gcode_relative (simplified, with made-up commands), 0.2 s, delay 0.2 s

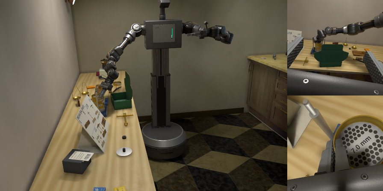R 661 -609 959, 42 -52 -74, -80 -60 -3, 4. L 454 170 1387, 1 -100 -7, -99 -1 -13, 110. Base. Camera 2536 -420 1637, -93 8 -35, 10 99 -3

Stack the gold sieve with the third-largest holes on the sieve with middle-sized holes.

T1 G91 G1 X0.0 Y0.0 Z0.0 A0.0 B0.0 C0.0 S0.0
